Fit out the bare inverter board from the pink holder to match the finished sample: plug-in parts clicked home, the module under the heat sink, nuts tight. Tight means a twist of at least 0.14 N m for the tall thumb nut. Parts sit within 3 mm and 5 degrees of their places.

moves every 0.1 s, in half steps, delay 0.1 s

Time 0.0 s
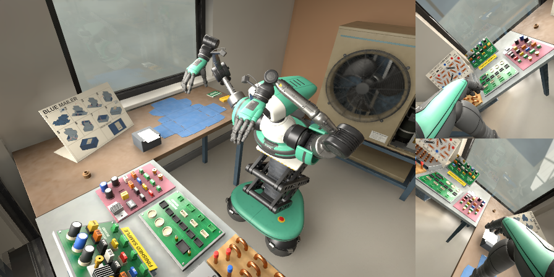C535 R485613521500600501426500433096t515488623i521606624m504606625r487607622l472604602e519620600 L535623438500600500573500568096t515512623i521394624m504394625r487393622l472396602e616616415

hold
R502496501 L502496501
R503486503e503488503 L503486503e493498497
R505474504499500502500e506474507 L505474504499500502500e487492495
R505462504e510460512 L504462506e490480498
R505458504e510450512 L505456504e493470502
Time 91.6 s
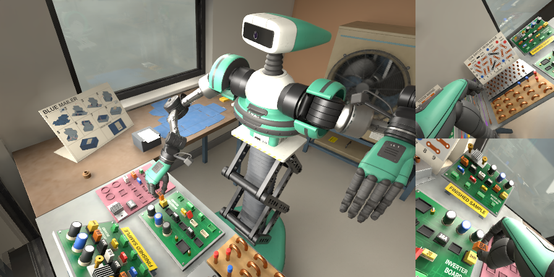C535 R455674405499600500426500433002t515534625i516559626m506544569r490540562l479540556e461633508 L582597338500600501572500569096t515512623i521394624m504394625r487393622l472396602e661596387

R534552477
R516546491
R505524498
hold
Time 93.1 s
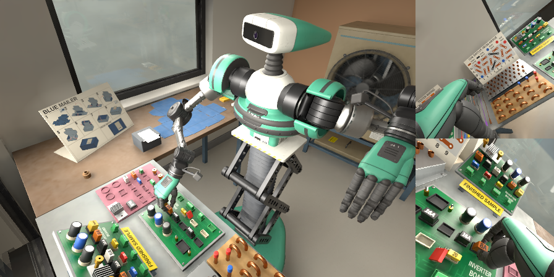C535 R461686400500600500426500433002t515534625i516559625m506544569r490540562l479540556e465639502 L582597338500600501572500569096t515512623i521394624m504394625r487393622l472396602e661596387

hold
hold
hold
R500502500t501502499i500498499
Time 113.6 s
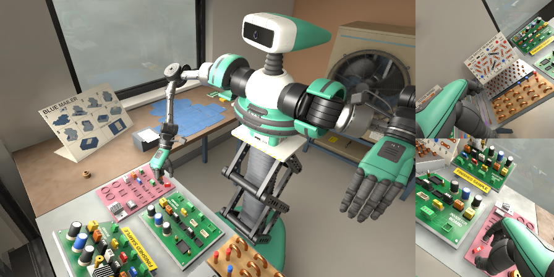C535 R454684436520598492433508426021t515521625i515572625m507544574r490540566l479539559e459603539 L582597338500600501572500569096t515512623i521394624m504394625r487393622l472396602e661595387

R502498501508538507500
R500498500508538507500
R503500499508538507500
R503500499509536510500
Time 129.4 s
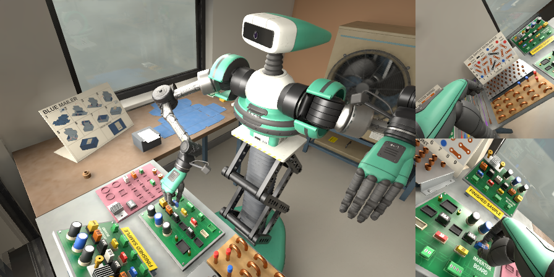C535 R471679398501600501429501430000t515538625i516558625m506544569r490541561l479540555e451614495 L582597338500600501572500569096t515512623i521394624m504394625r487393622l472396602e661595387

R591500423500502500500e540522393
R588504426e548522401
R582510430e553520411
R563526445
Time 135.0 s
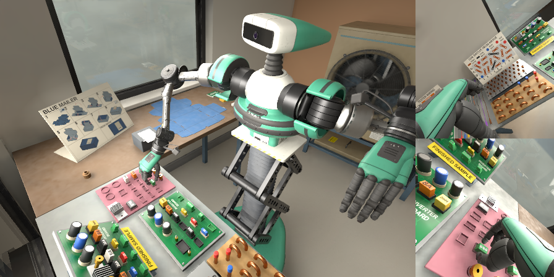C535 R438690439500600500429500430009t515529625i515564625m506543574r490540566l479539559e456603533 L582597338500600501572500569096t515512623i521394624m504394625r487393622l472396602e661596387

hold
R500500500t500506500i500495500
hold
Rt500506500i501495500
Ri500496500
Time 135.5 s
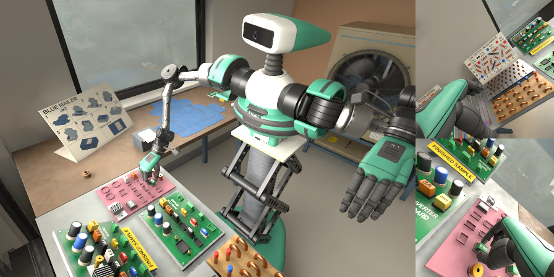C535 R438690439500600500429500430004t515533625i515561626m506543574r490540566l479539559e456603533 L582597338500600501572500569096t515512623i521394624m504394625r487393622l472396602e661596387

Rt501505498i501495498m500500499r500500499
Rm500500497r500500498l500500498
R503484497t501507498i501494498r500500497
R512458490m500500497r500500497l500500497
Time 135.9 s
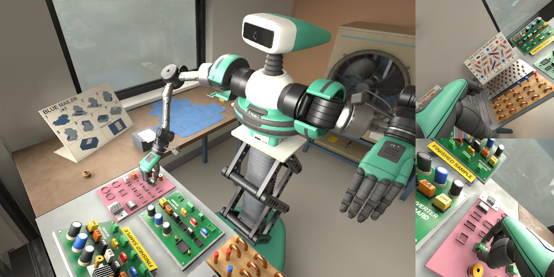C535 R438690439500600500429500430002t515534624i516559625m507543573r490540565l479539559e456603533 L582597338500600501572500569096t515512623i521394624m504394625r487393622l472396602e661596387

R531444475m500500497
R553452456
R574470438r500501499l500501499e480516445
R585486427499500502500e475522424
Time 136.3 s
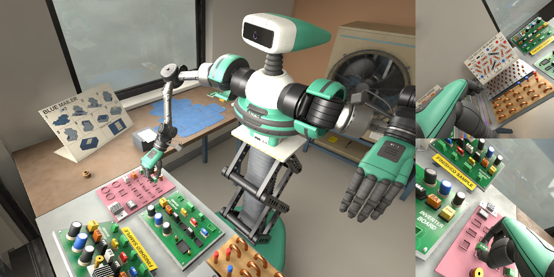C535 R443682435500600500428500430002t515535625i516560626m507543569r490540562l479539556e455603532 L582597338500600501572500569096t515512623i521394624m504394625r487393622l472396602e661596387

R588496424e478532411
R588500424e485538404
R591500423500498500500e493542399
R591498423e501538396
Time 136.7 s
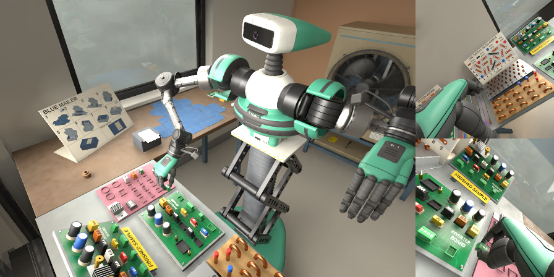C535 R460680420499600500428499430002t515535625i516560626m507543569r490541561l478540555e451609516 L582597338500600501572500569096t515512623i521394624m504394625r487393622l472396602e661596387

R590500425e508538392
R590498425497500501500e517536391
R591500423e526534390
R591498423e536530392
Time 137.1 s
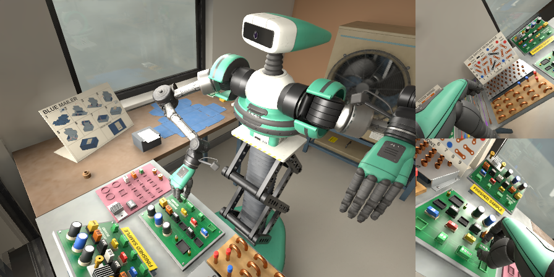C535 R478680404499600499429498430002t515535625i516560626m507543569r490541561l478540555e452616494 L582597338500600501572500569096t515512623i521394624m504394625r487393622l472396602e661596387

R588500426e545526397
R584504429497500501500e551524404
R573514438e549522420
R558526453
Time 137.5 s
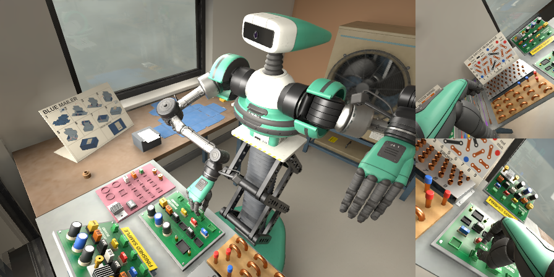C535 R496680388498600498429497430002t515535625i516560626m507543569r490541561l478540555e460622473 L582597338500600501572500569096t515512623i521394624m504394625r487393622l472396602e661595387

R535526470
R515514489
R503504499
R499500502
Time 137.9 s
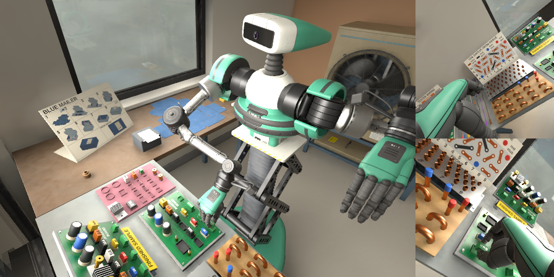C535 R504684381497600498429496430002t515535625i516560626m507543569r490541561l478540555e466625464 L582597338500600501572500569096t515512623i521394624m504394625r487393622l472396602e661596387

hold
hold
R500502500503498499500
R501506503503496499500
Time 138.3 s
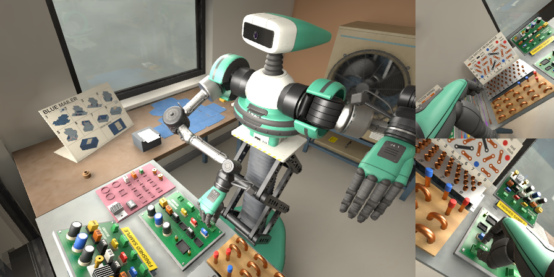C535 R504684381498600497429496430002t515535625i516560626m507543569r490541561l478540555e466625464 L582597338500600501572500569096t515512623i521394624m504394625r487393622l472396602e661596387

R499510502
R499514502
R500514500
R500512500
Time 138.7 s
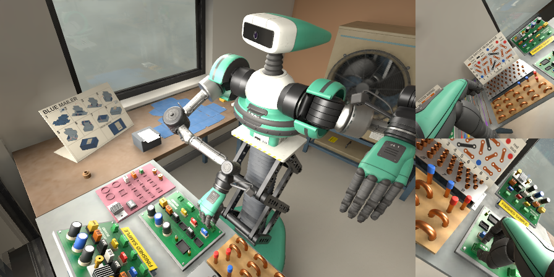C535 R504687382498600498430498429002t515535625i516560626m507543569r490541561l478540555e466626465 L582597338500600501572500569096t515512623i521394624m504394625r487393622l472396602e661596387

R500506500
hold
hold
R500502500t500503499i500497499
Rt500499500i500499500
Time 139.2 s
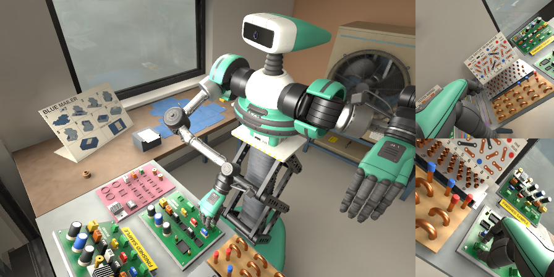C535 R504688382498600498430498429002t515535625i516560626m507543569r490541561l478540555e467626465 L582597338500600501572500569096t515512623i521394624m504394625r487393622l472396602e661596387

Ri500501500
R497498503t500498500i500502500
R486478510t500498500i500502500
R469458520t500497500i500503500
R442462536t500496500i499504500m500500502r500500502l500500501e456470548
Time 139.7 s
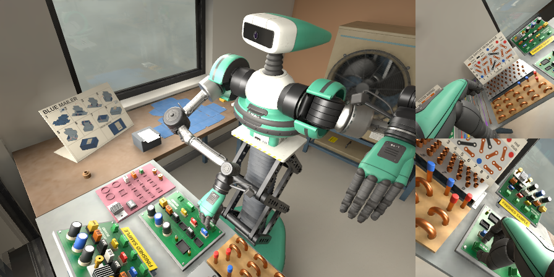C535 R503687382498600498430498429005t515532625i516562626m507543569r490541561l478540555e466626466 L582597338500600501572500569096t515512623i521394624m504394625r487393622l472396602e661596387

R419480551503500499500l500499502e449468568
R404492558m500500502l501499503e449470585
R401498563m500500502r500500502e456474595
R400498563500502500500m500500502l500500502e463470597
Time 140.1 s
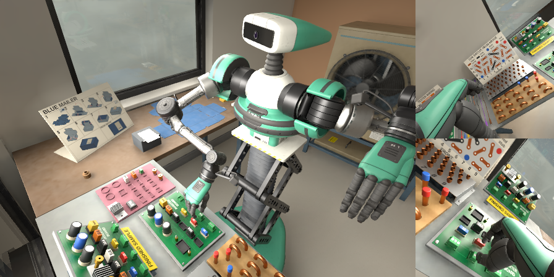C535 R489682391498600499430498429010t515529625i515565626m507543571r490541563l479539557e457620479 L582597338500600501572500569096t515512623i521394624m504394625r487393622l472396602e661595387

R400500563m500500502r500500502e470468598
R400500563m499500502r500499501l500500501e479468597
R400500563501500498500r500499501e486468595
R398498562e494468590
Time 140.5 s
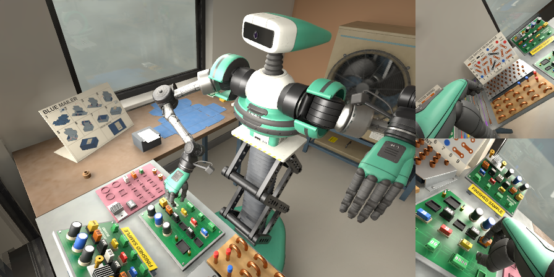C535 R466682406499600500430499429011t515528625i515566626m506543573r490541565l479539559e450613503 L582597338500600501572500569096t515512623i521394624m504394625r487393622l472396602e661595387

R398500562e499466583
R400500563
R400500563
R400500563
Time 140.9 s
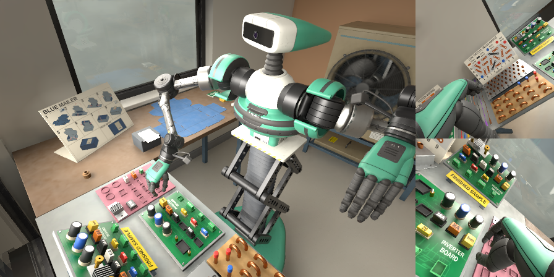C535 R448682417499600500430499429011t515528625i515566626m506543574r490540566l479539559e450607516 L582597338500600501572500569096t515512623i521394624m504394625r487393622l472396602e661595387

R398498562500502500500
R398498562
R400498563
R402500562
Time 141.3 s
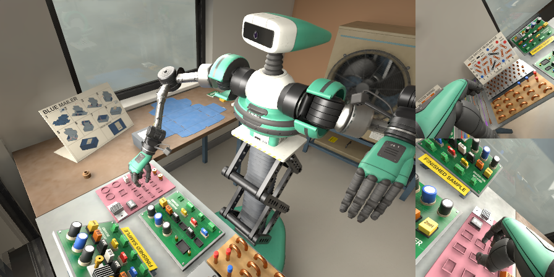C535 R428682430499600500429500429011t515528625i515566626m506543574r490540566l479539559e453603528 L582597338500600501572500569096t515512623i521394624m504394625r487393622l472396602e661595387

R406502557e506482519
R420506549
R439508537
R466510522
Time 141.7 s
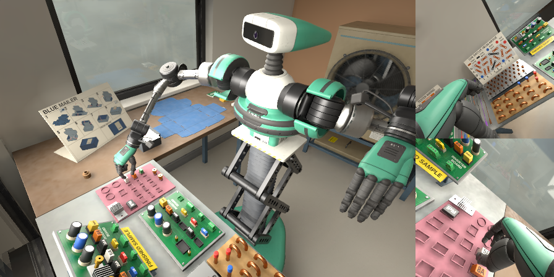C535 R410682442499600500429500429011t515528625i515566626m506543574r490540566l479539559e455600532 L582597338500600501572500569096t515512623i521394624m504394625r487393622l472396602e661595387

hold
hold
hold
hold
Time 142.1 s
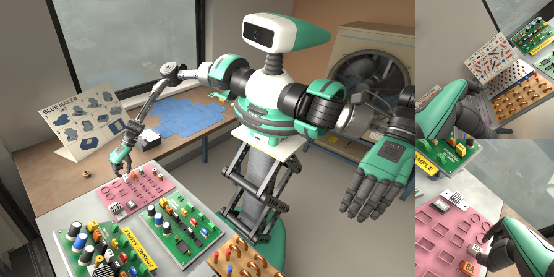C535 R405684445500600500429500430011t515528625i515566626m506543574r490540566l479539559e455600533 L582597338500600501572500569096t515512623i521394624m504394625r487393622l472396602e661595387

R502510501502502501500
R503522499
R501530498
R500526500500502500500
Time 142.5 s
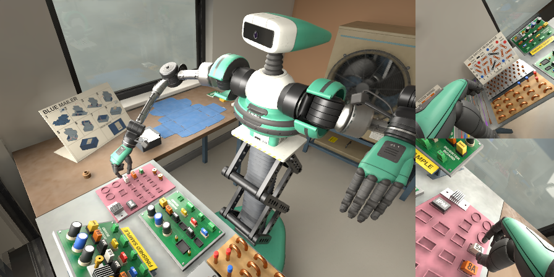C535 R406686445499600501429500430011t515528625i515566626m506543574r490540566l479539559e454601531 L582597338500600501572500569096t515512623i521394624m504394625r487393622l472396602e661595387

R499516502
hold
hold
hold
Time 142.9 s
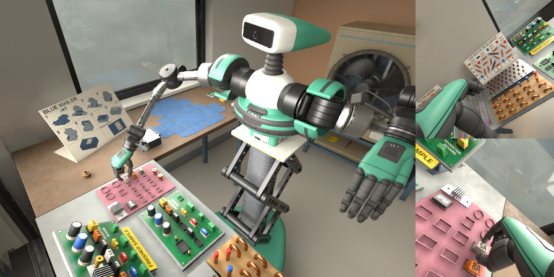C535 R406689445499600501428500431011t515528625i515566626m506543574r490540566l479539559e454602531 L582597338500600501572500569096t515512623i521394624m504394625r487393622l472396602e661595387

hold
Rt500504500i500496500
Rt500506500i501494500
Rt500506500i501493500
R500500500t500505500i501493500
Rt500501499i500496499
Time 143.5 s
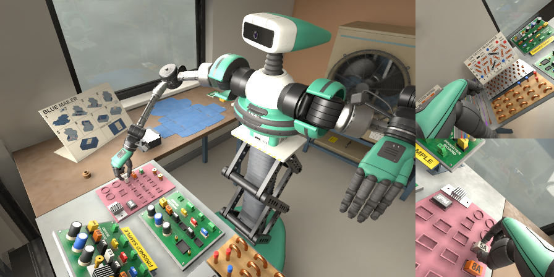C535 R406689445499600501428500431003t515533625i516561626m506543574r490540566l479539559e454602531 L582597338500600501572500569096t515512623i521394624m504394625r487393622l472396602e661595387

Rt501505498i501495498m500500499r500500499l500500499
R500496500m500500497r500500497l500500498
R503470499t501507499i501496499l500500497
R507442494t500506499i500495499m501500497r500500497
